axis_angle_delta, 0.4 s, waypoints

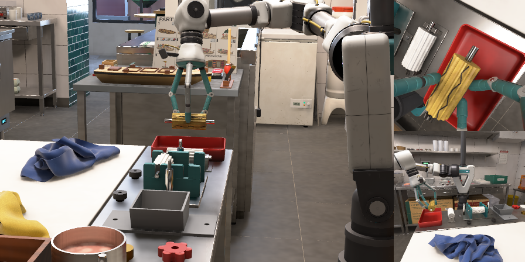R 478 -250 944, -7 33 -94, 13 -93 -34, 36, tips 0 -36 200, 15 13 198, -13 13 197. Base. Camera 83 1391 1309, 22 -95 -23, -97 -23 2

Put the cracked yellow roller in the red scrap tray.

position: 0.0 -0.1 -0.3; rotation: 0.04 -0.11 0.99 1.4; gripper: 2.1; thumb: 0.0 1.9 -0.4; index: 0.5 -1.1 -0.1; middle: -0.5 -1.1 0.0
base: 0.0 0.0 0.0
